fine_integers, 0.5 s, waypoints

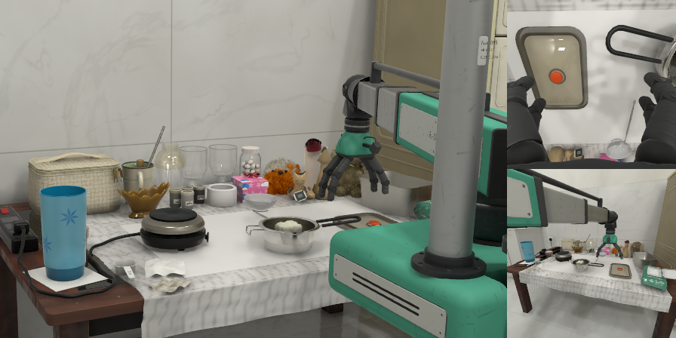R 766 -271 106, 0 1 -100, -1 100 1, 126, tips 18 -82 141, 18 77 143, -18 77 143, -18 -77 143. Camera -728 813 552, 86 -47 -21, -47 -88 3
76597,-27129,10614,222,-31383,-102,12610,1842,-8195,14068,1842,7674,14308,-1842,7741,14297,-1842,-7661,14317

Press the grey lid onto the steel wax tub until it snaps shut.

77849,-35009,10603,224,-31387,-16,12610,1842,-8677,13884,1842,8675,13863,-1842,8647,13854,-1842,-8665,13871
